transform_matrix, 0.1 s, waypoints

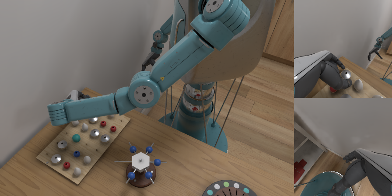R 195 -227 562, -16 77 -61, 78 -28 -56, 96, tips 15 -12 123, 21 106 124, 4 106 125. L 482 141 790, -55 -29 -78, -47 88 0, 24, tips 15 -20 124, 15 -74 125, 6 -43 74. Base. Camera 333 858 1598, -7 -67 -74, -99 10 0
right matrix: 0.600 0.783 -0.164 0.195 0.572 -0.276 0.773 -0.227 0.560 -0.557 -0.613 0.562; gripper: 0.096; thumb: 0.015 -0.012 0.123; index: 0.021 0.106 0.124; middle: 0.004 0.106 0.125
left matrix: -0.693 -0.469 -0.548 0.482 -0.366 0.883 -0.294 0.141 0.622 -0.004 -0.783 0.790; gripper: 0.024; thumb: 0.015 -0.020 0.124; index: 0.015 -0.074 0.125; middle: 0.006 -0.043 0.074
base: 0.000 0.000 0.000

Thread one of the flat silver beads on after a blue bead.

right matrix: 0.600 0.783 -0.164 0.195 0.572 -0.276 0.773 -0.227 0.560 -0.557 -0.613 0.561
left matrix: -0.699 -0.469 -0.540 0.480 -0.367 0.883 -0.292 0.140 0.614 -0.006 -0.789 0.783; gripper: 0.023; middle: 0.006 -0.043 0.075
base: 0.000 0.000 -0.001
